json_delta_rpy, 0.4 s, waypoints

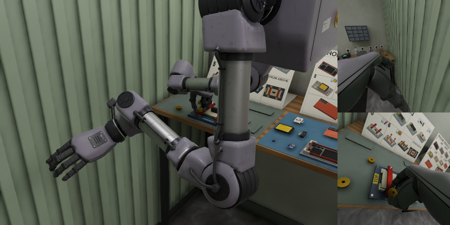R 454 -336 914, 1 1 -100, -39 -92 -1, 19, tips 14 29 124, 22 64 125, 5 63 125, -12 43 55, -28 40 50. L 413 365 1063, 59 18 -78, -6 -96 -26, 96, tips 15 12 123, 26 -105 124, 5 -106 125, -16 -106 122, -40 -102 103. Base. Camera -291 846 1630, 54 -70 -47, -79 -61 -1

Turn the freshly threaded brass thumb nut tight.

{"right": {"position": {"x": -0.1, "y": -1.0, "z": 0.8}, "rotation": {"roll": -0.2, "pitch": 0.8, "yaw": -48.8}, "grip": 0.18, "thumb": {"thumb_x": 0.3, "thumb_y": -0.3, "thumb_z": -0.1}, "index": {"index_x": 0.0, "index_y": 0.2, "index_z": 0.0}, "middle": {"middle_x": 0.0, "middle_y": -0.2, "middle_z": -0.4}, "ring": {"ring_x": 0.2, "ring_y": -0.5, "ring_z": 0.3}, "little": {"little_x": 0.4, "little_y": -0.5, "little_z": 0.5}}, "left": {"position": {"x": 0.3, "y": -0.1, "z": 0.0}}}
